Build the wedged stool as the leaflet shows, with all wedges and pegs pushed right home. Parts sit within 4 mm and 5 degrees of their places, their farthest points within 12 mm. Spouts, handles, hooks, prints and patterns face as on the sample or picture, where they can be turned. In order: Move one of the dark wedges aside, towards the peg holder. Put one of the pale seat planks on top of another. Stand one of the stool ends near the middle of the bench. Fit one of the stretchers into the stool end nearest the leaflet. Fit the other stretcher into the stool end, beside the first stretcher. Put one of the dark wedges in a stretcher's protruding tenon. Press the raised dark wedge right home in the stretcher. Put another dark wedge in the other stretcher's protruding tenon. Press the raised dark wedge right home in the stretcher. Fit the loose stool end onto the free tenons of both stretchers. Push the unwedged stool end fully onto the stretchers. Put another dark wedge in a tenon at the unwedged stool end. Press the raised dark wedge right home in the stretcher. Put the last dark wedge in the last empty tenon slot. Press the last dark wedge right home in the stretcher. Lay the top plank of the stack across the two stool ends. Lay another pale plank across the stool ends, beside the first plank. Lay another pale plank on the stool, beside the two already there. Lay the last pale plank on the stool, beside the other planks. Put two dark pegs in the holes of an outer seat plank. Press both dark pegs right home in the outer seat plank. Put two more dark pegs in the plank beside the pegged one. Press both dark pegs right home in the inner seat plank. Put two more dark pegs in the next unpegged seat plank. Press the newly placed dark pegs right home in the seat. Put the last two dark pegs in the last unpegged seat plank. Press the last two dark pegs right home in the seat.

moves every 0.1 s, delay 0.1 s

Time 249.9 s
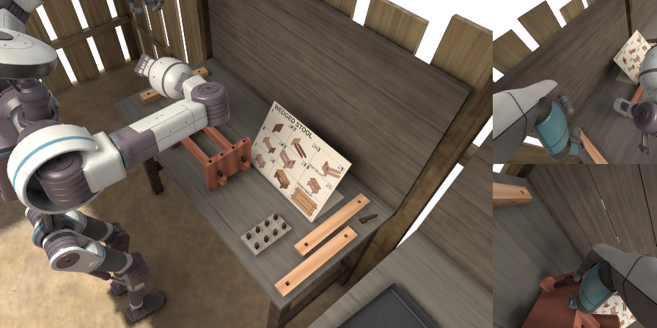C552 R433787557530589466579496561017t522533653i522587655m509554593e466709473 L396703599500600500403500478019t524469633i526414635m508446593e267692585

R503515495
R503515495i501492499
R503515495
Re501504498
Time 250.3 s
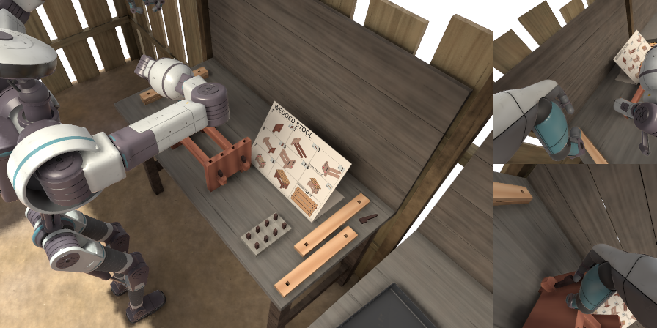C552 R434787557531589467579496561016t522533653i522585655m509554593e466709473 L396703599500600500403500478019t524469633i526414635m508446593e267692585

Ri501492499
R502513495t497499501
Rt497499500
Rt497499500i501492498
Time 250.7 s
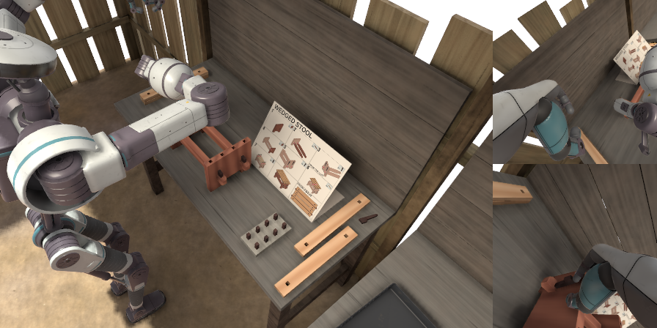C552 R434788557530589467579496561015t522533654i522584655m509554593e466709473 L396703599500600500403500478019t524469633i526414635m508446593e267692585

hold
hold
Rt496498500
Ri500501501
